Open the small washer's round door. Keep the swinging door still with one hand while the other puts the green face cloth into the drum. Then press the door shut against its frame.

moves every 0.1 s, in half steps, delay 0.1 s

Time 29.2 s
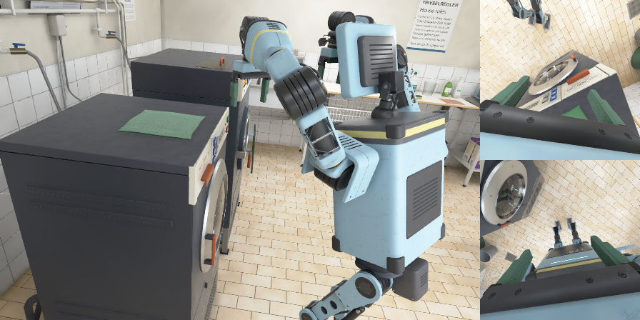C525 R589557552499600500579501561110e654535580 L511567497499600500421500439110e537540430

hold
L503520497497506499500
L509548490493514494496
L514576486492522490500
L514594481490528487500
L515604479490530487500
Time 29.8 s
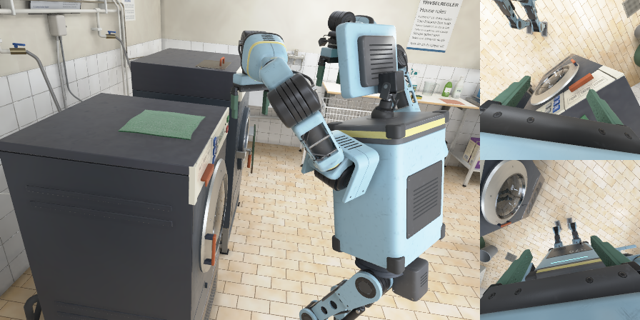C525 R589557552499600500579501561110e654535580 L513579495504600495414501449106e533543427

L515606479490532487495
L515606479490534487500
L514606477489534485500
L511604474489532485500
L508604473492532486495
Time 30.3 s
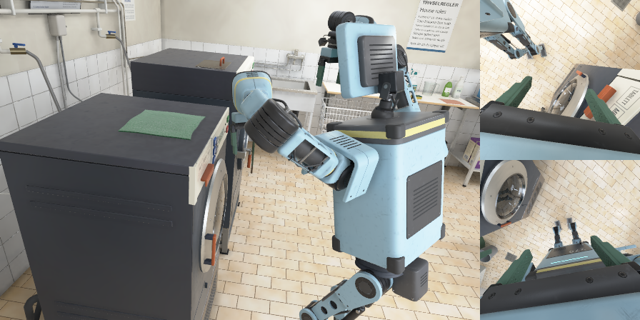C525 R589557552499600500579501561110e654535580 L517608489513597482403509477101e522558423

L504602472493534488500
L503602471493534488497
L500602470493534488500
L495602467494534490497
L492600464494534492500e488538498
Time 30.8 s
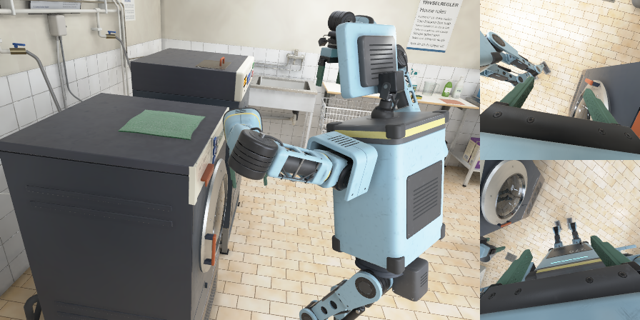C525 R589557552499600500579501561110e654535580 L518636481518594470402520507090e513575421

L488600462494534492497e495520498
L482598458495536493500e495524498
L480598456495536498496e493530499
L475594454496534502500
L473594451496534502497
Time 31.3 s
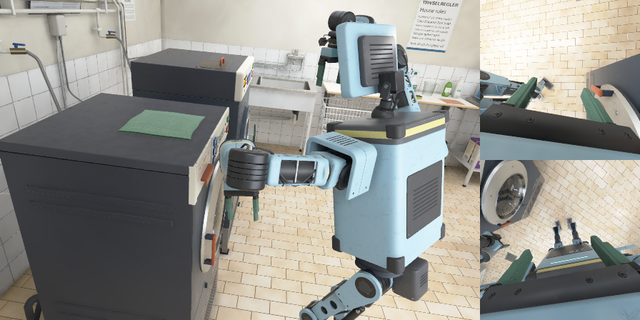C525 R589557552499600500579501561110e654534580 L513663470511591460411527537083e510585420

L469590450496534506500
L467590451496534512496
L466584454498534516500
L467576457499532518496
L469566463498530522500
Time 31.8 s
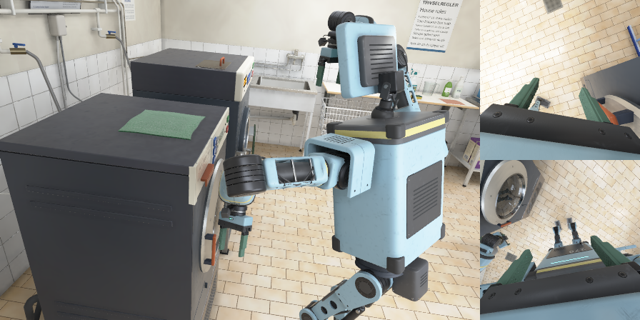C525 R589557552499600500579501561110e654534580 L505687456490589456425522562072e509590420

L474558470497528525497
L477550477498526527500
L480544484498526527497
L484536492497526529500
L488530498497526529497
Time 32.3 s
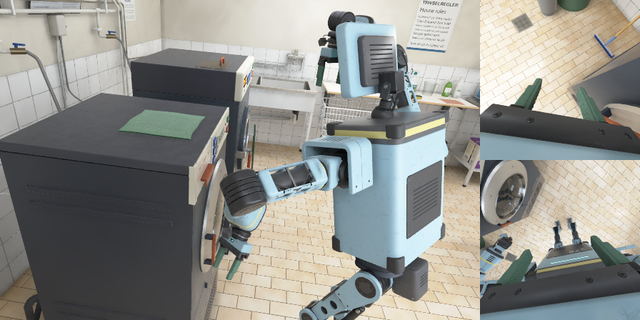C525 R589557552499600500579501561110e654534580 L498703449456581461441507581066e510604417

L492524506497526529500
L494518511496524528500
L496514517496524528500
L498512522496526528497
L502510525496526528500
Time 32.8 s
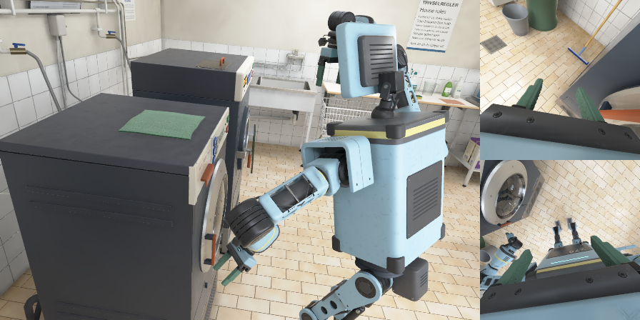C525 R589557552499600500579501561110e654534580 L497708453430565472461498592060e517622412

L504506531496526528500
L504502535496526528500
L505500539496526528500
L506498541496526528500
L509496542497526529500
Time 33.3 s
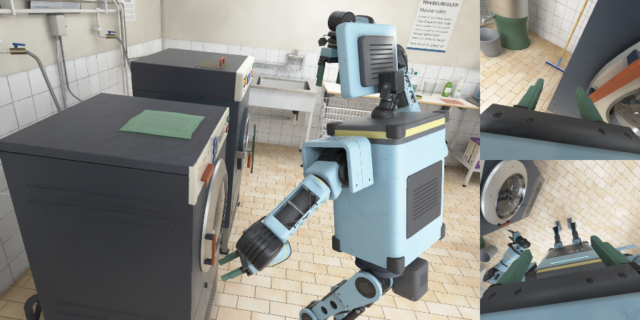C525 R589557552499600500579501561110e654534580 L499708461412547487483495598060e523635411

L510494546497526529500
L511494547496524528500
L511494547496524528500
L513492547497522529500
L513492542498518527500
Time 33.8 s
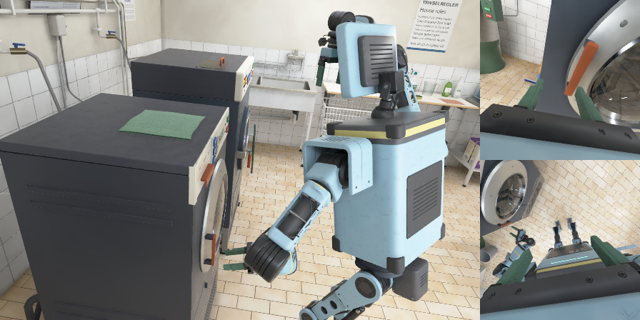C525 R589557552499600500579501561110e654534580 L502707473403522508507497600060e529647413

L510494535498514520500
L505496522499510513500
L502498510
hold
hold
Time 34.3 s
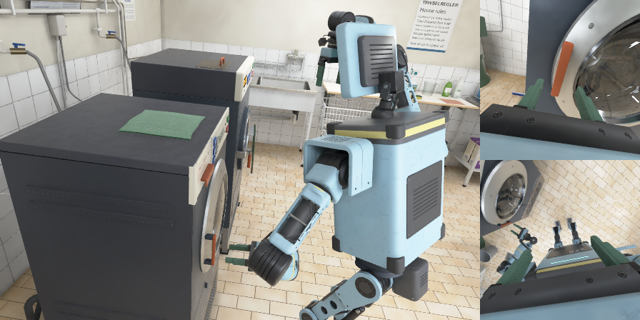C525 R589557552499600500579501561110e654534580 L504706480402509517517500599060e532653416

L496500500500500500495
L477502503
L457504507500500500495
L447504507
L447504507500500500494
L453504507
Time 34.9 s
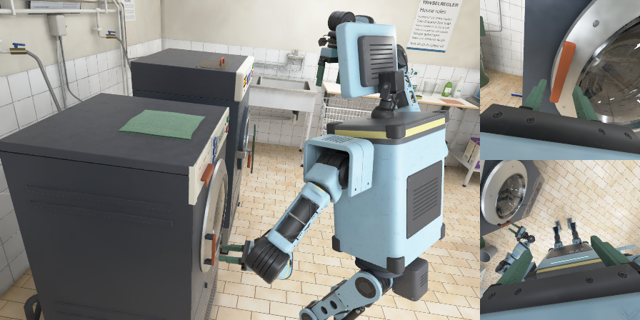C525 R589557552499600500579501561110e654534580 L496706481402509517517500599050e530652417

L466504506500500500460
L480502504499500498460
R496504502 L490500502499500498470
R478526505502496506500
R456552508502492510500 L493500503
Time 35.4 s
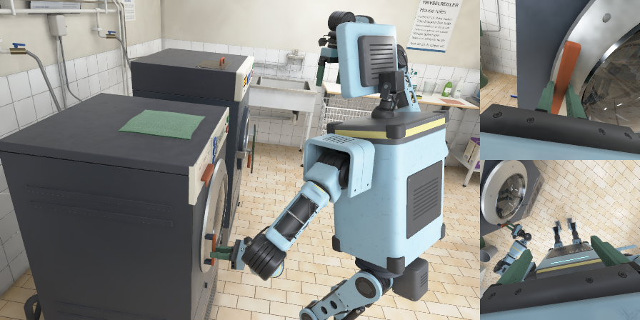C525 R589558552499600500579501561110e653535581 L489707482402509516516501599022e528650418

R440572512504490514500 L492500501
R430582514504488516500e477526523 L493500503
R426588514505488517500e474528522 L503500503503504501500
R425588512502488516500e470532521 L516500502503506501500
R426588509500490515500 L533500501503510501500
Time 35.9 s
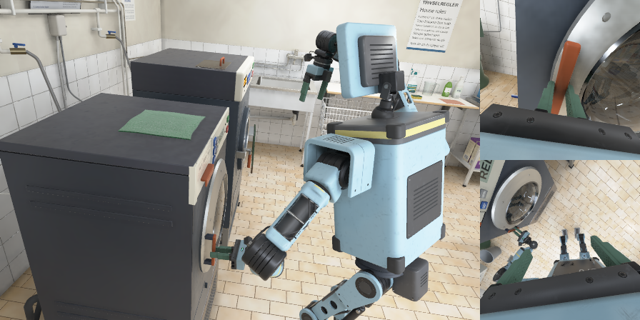C525 R571579555485599503572509569110e646543587 L489707482402509516516501599022e528651418

R431588507500492515500 L553500502503516501500
R436586503497496514500 L582500505503522501500
R436586498493500514500 L610500509504524498500
R433584495485504515500e457548511 L608500514504526498500
R423586493480506515500 L588500518503528501500
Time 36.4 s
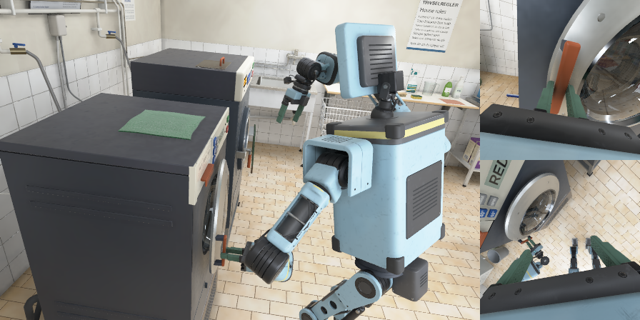C525 R554600557474597499567518572110e637553591 L502707482403509524525501597024e531652416

R421588492476506514500 L583500522503528501500e514510496
R427586487470506517500 L587500527504528498500e515512500
R430584488468508516500 L589500532504528498500
R427584487467510514500 L584500536504528498500
R427588485463510511500 L567500537504524498500
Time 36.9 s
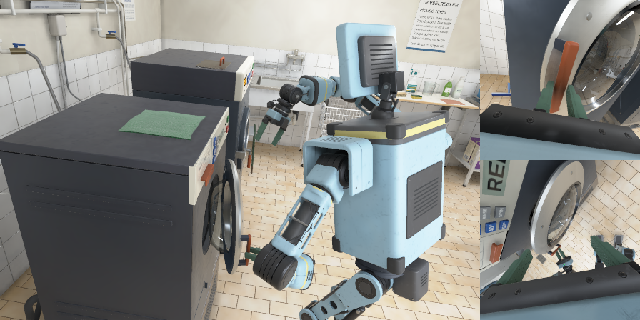C525 R532625553460588477567546559110e624576595 L527707486411509544544501590025e538656414

R429586486465510510497 L551500533504520498500
R439576484475508508500 L529500527
R450566479484506504497 L510500518504508500514
R458560476
R461558475 L497500508
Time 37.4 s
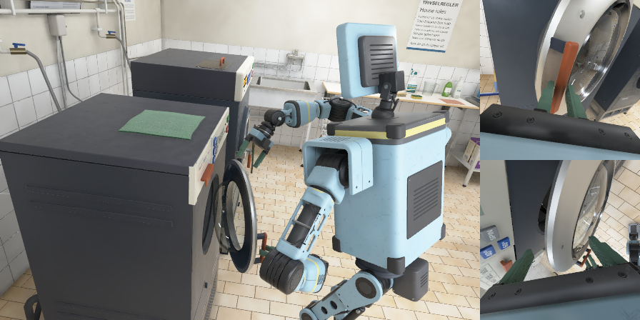C525 R516646548452578460567562541104e614597591 L537707490416509553553501585035e540659414

R468550474 L504500498
R475540476 L508500494500502500504
R486524486 L521498487
R495508498501500502497 L531496481
R501500502499500503497 L535496479
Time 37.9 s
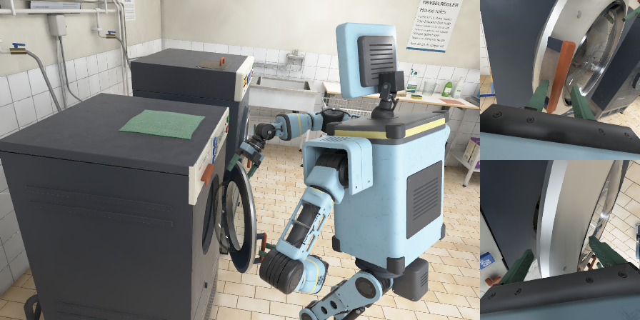C525 R509657543452578460567562541104e609603584 L540707489416509554554500584042e542659413

L529496481
L517498489
L505500496500498500503
hold
L498500501500500500500
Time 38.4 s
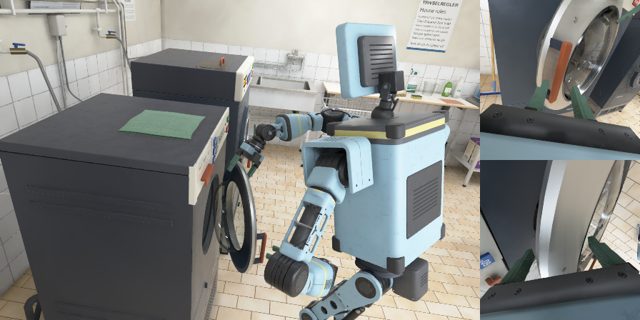C525 R509656543451577460566563541101e610603585 L545706486416509554554500584043e544659412

hold
hold
hold
L503472497505506507500
L503442492511512515503e473474492
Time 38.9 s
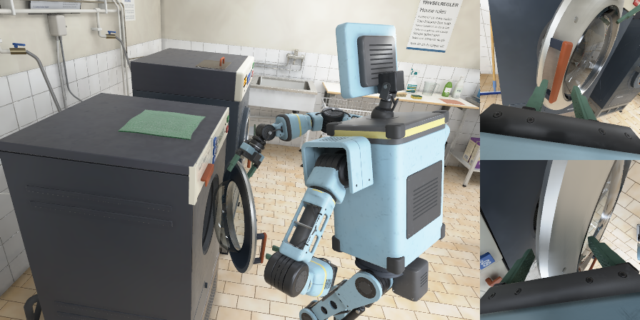C525 R509656543451578460566563541101e610603585 L544706486416508554554500584045e544659412

L502420488515518520500
R502500499501500497488 L501410491518520523500
R515500505505494496500 L501404493520520526500
R532498510506486493489 L500402496520516528505
R550498521509480490500e516480524 L495402504520512528500
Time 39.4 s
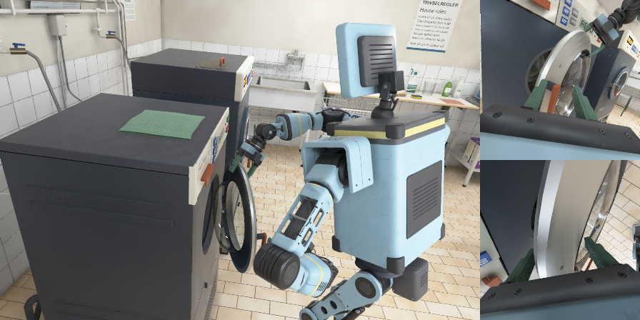C525 R512656544455580460566560546084e611602586 L545680483429480567569501573053e534647408

R562496529514476488494 L492402516523510529503
R565496536517474489500 L483404533525502529500
R564498540517472489495 L474410548526494526503
R562496546519472488500 L468420563526486520500e490530534
R560496551520474490495 L463432572523478514503
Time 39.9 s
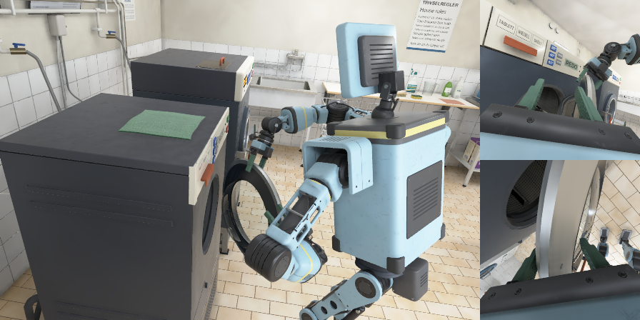C525 R527656552472589464559546566073e616597593 L540658492436452561569502573059e529644410

R558496556521474493500 L458440576519474509500
R555498559522474495496 L457444579518474506500
R549496566523474497500 L457444579515472500500
R544496570522474500495 L454444577512472497505e509564585
R538496575523474503500 L453442574508474494500e503554592
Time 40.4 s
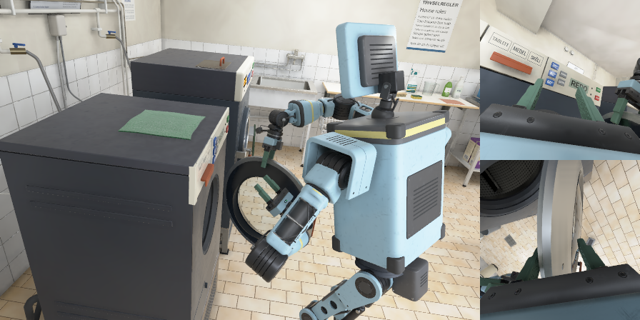C525 R543654569484596479540526588059e626590602 L528640514426440531546490588067e532663430

R533498579522476506497e539478525 L452440572508474492500e506546597
R526496582523476508500 L452436567506476489500e505536602
R521496587522476510500 L451432564503478486504
R513496583518478512500 L447432561499480483500
R506496578516480513496 L445428555499482481500
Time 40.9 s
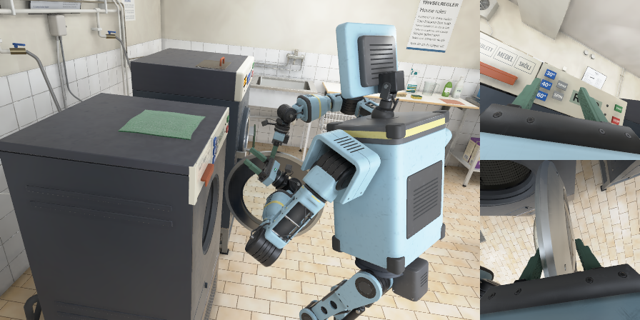C525 R550653589479598493519511598056e634586608 L516624530417446512525482595071e533671452

R500498558512484512500 L443426550498484479500e490492606
R497500540508490510460 L441426542496486476505e487480605
R498498520504494505460 L437426535495488472500e486470601
R499498503501498502460 L433428532494490470500
L428432525493492468500
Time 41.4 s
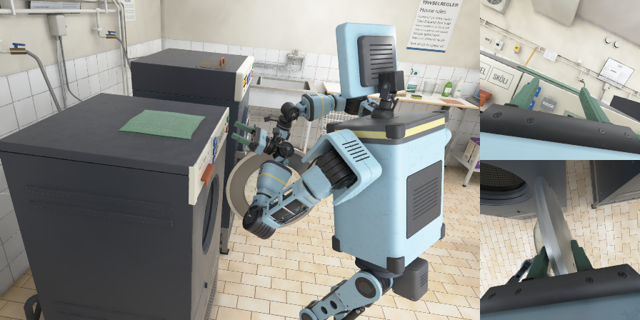C525 R550653601472596499507503600040e641587612 L500604542406466500507481598076e531668480

L426438520492496464504
L424448516491498463500
L423458513494500464500
L423468508494500464500
L424476504493502462500
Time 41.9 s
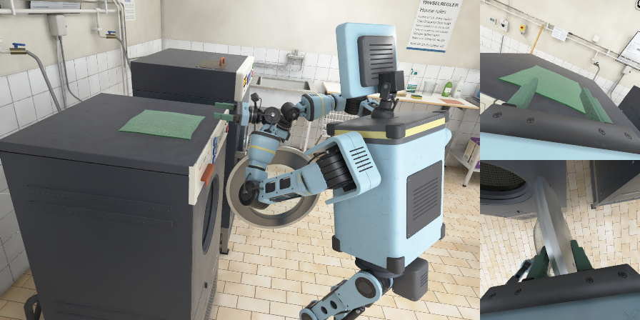C525 R550653601472596499507503600040e641587612 L480589547400497497498486599080e526654502

L423486502495502461500
L423492502495502463500
L424498499495504463500
L425502497495504463500
L425508497495504461500
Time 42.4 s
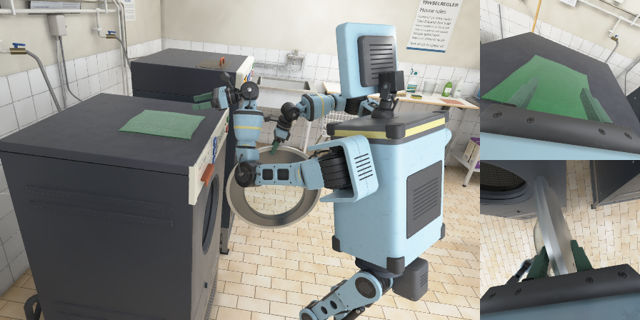C525 R550653601472596499507503600040e641587612 L458585547406535498496493600080e520634512

L423510497494504464500
L424514495494504464500
L428514493496502465500
L439514495496502469500
L455512495497502477500
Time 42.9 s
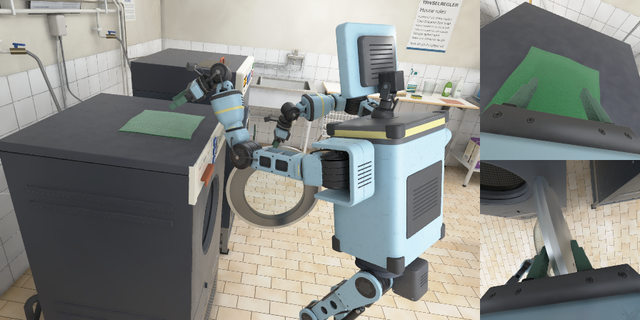C525 R550653601472596499507503600040e641587612 L440587546420561499497498600080e515619514

L475508497499502487500
hold
hold
hold
hold
L487520501499500492500
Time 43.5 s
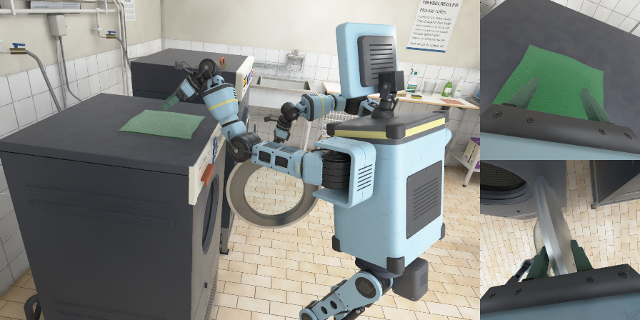C525 R550653601472596499507503600040e641587612 L436589545426567499498499600080e514611513

L476540504499500483500
L472550505502500478500
L476548506502500480500
L484544504501500487500
L492538501500500494500
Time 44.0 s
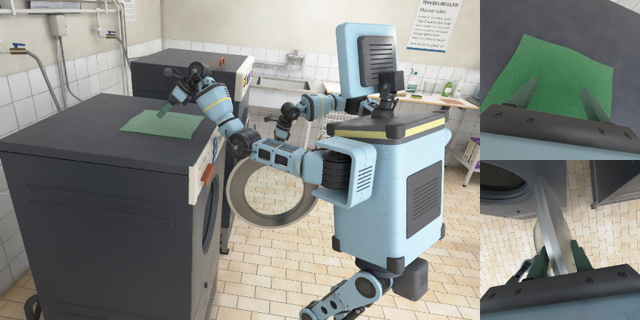C525 R550653601472596499507503600040e641587612 L431598546436577499498500600080e513607512

L496536502
L498530501500500500482
L500520500
L500512500499500498490
L500514500501500497490
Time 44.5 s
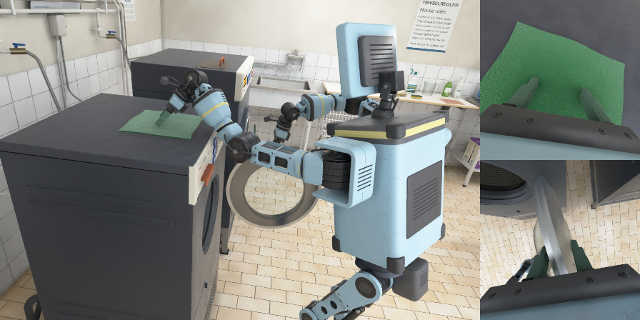C525 R550653601472596499507503600040e641587611 L430605547437578499498500600080e513611512

L500514500501500497490
L501514502501500497490
L501514502501500497490
L502514504501500497490
L502514504500500496490
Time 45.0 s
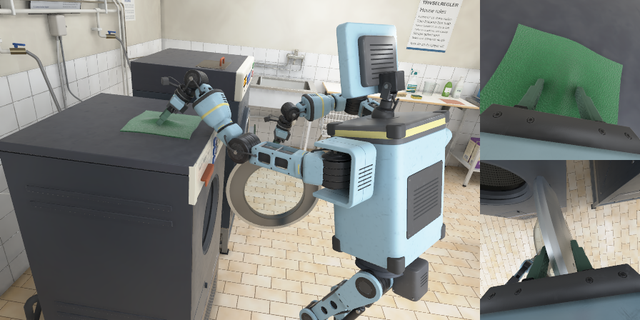C525 R550653601472596500507503600040e641587611 L430605546437578499498500600059e513612511

L502514504500500496490
L503514503501500497490
L503514503501500497490
L503508503500500496490
L503484503501502497490
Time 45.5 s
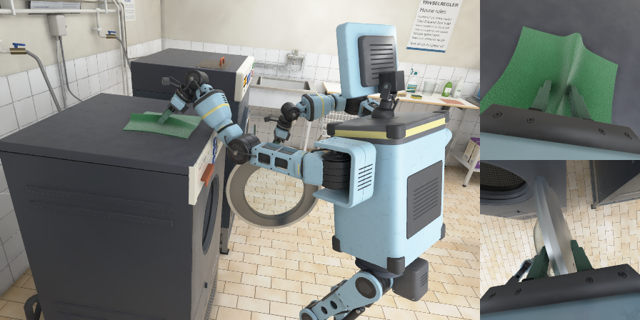C525 R550653601472596500507503600040e641587612 L431605546437578499498500600031e513612511

L503454503500502500490
L508422499500500506490
L518406497500500511480e507452512
L527406497499500518500
L532410498499500524500
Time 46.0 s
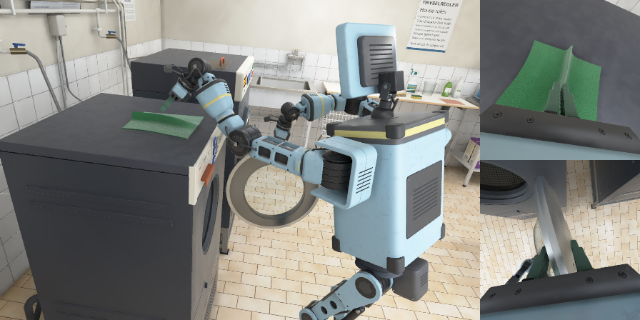C525 R550653601472596499507503600040e641587612 L433591546434575499498500600000e513603513

L535414496499500529500
L539420495500500530500
L535438496500500526500
L527458497500498520500
L514480498498498512500
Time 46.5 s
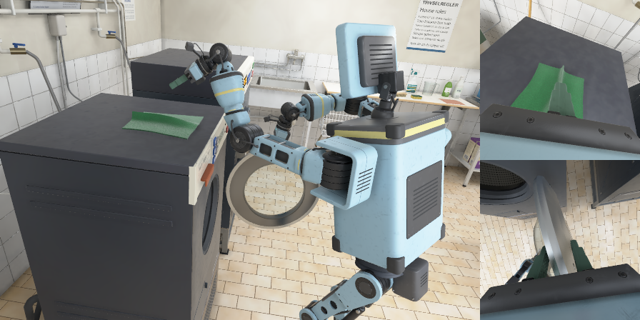C525 R550653601472596499507503600040e641587612 L442569545418557499498499600000e514603515

L504494500
hold
hold
L487526501501500493540
L475552502502500484540
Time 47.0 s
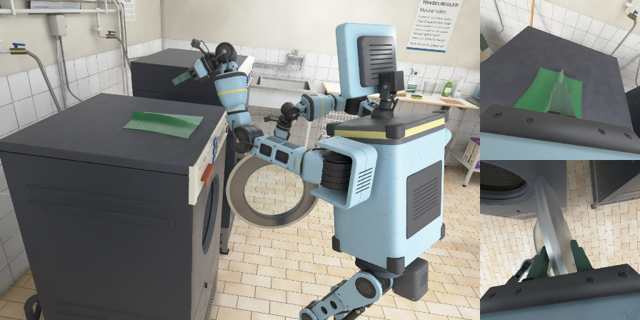C525 R550653601472596499507503600040e641587612 L444567545415553498498500600000e515604515

L465576504501500476540
L460584503499500472540
L458590504501502471528
L460586503502500473500
L469576504500500478500
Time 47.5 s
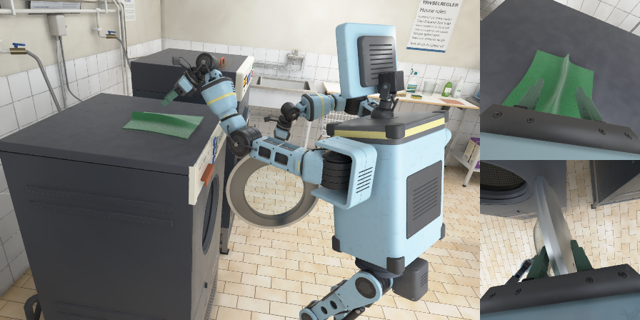C525 R550653601472596499507503600040e641587612 L433590546432573499498500600060e513605512

L480560504500500485500
L488548503501500491500e503514501
L494542500500500496500
L498538501
L498534501
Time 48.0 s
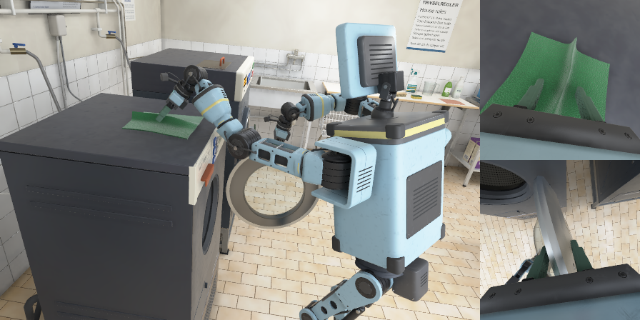C525 R550653601472596499507503600040e641587612 L430603546438578499498500600060e513607512

L500520500
hold
L498510501499500498490
L498510501501500497490
L500510500501500497494
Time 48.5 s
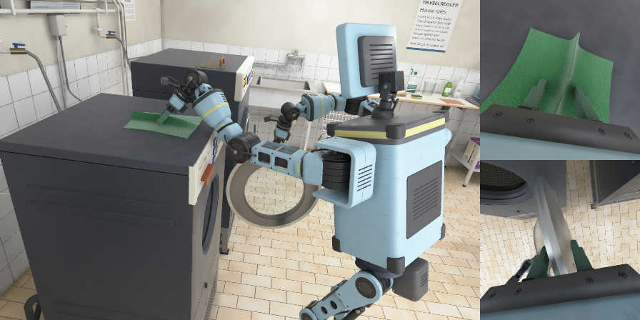C525 R550653601472596500507503600040e641587612 L430605546437578499498500600050e513611512

hold
L499510503
hold
L499510503499500498490
L499512503499500498490
L499512503501500497495
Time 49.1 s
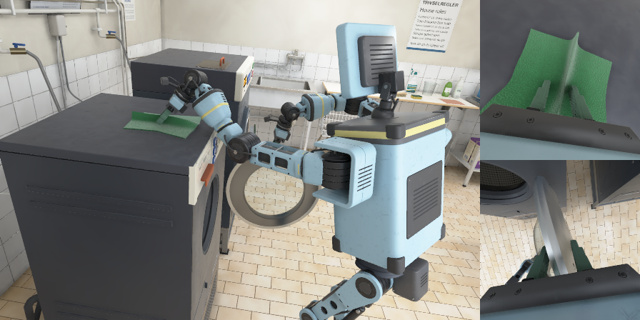C525 R550653601472596500507503600040e641587612 L430605546437578498498500600037e513611512

hold
hold
hold
L499512503499500498490
L499512503499502498490
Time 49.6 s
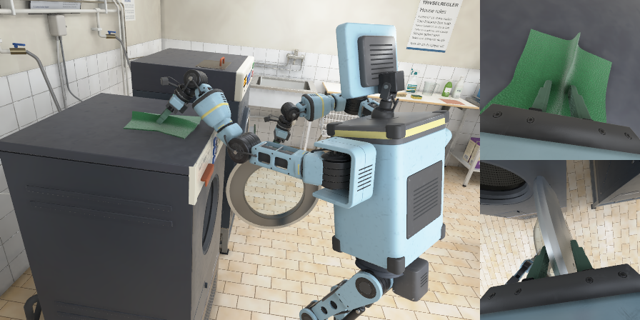C525 R550653601472596500507503600040e641587612 L430605546437578499497500600024e513611512

L499512503499502498494
hold
hold
hold
L501512502500500496490
L501512502500500496491
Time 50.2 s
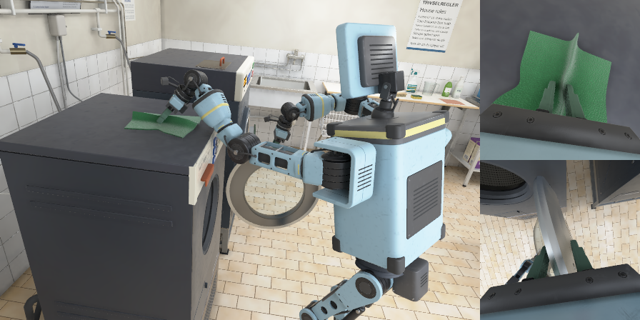C525 R550653601472596500507503600040e641587612 L430605546437578499498500600019e513612512

L498512501499500498497
hold
hold
hold
hold
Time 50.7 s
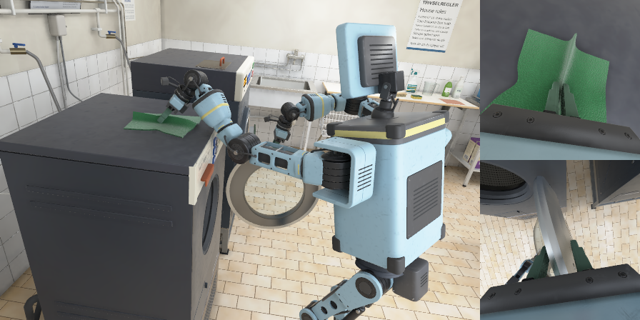C525 R550653601472596500507503600040e641587612 L430605546437578499498499600006e513612512

hold
L498512501498500496490
hold
hold
hold
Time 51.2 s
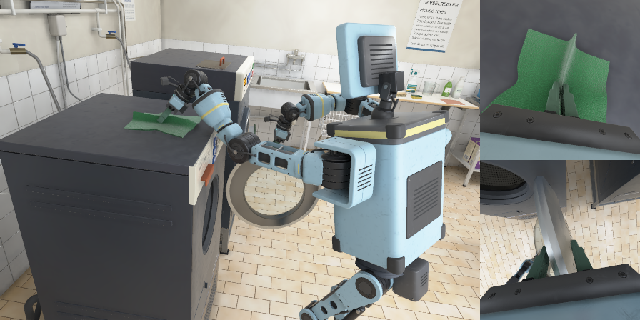C525 R550653601472596500507503600040e641587612 L430605546438578499498500600005e513611512

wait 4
L500496500
L500478500
L502456499501500502500
L508440499500498506500
L514428498500498511500
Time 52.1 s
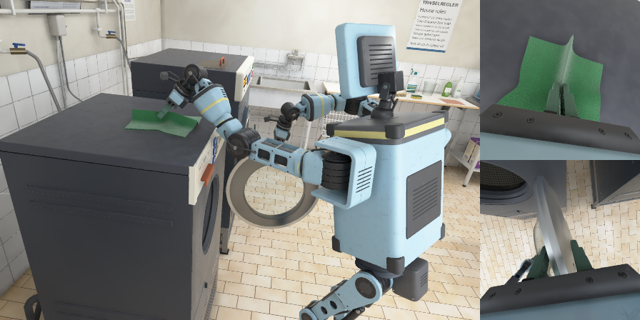C525 R550653601472596499507503600040e641587612 L430597546437577499498500600005e512605512

L521420498499500513500
L529418497500500520500
L535420496499500524500
L538428497498500527500e509510511
L540432497499500529500e509514511
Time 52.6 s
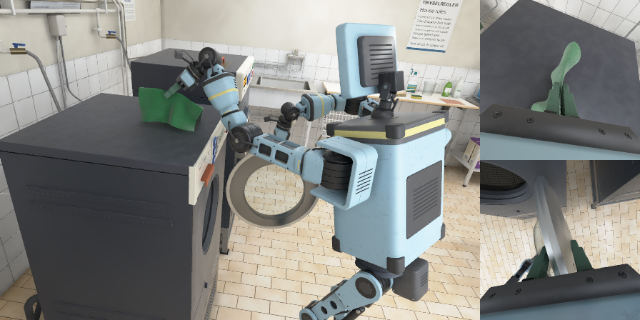C525 R550653601472596499507503600040e641587612 L437578545425566499498500600005e513602513

L535446496499498524500
L524464496499498518500
L512484497499500509500
L502496499
hold
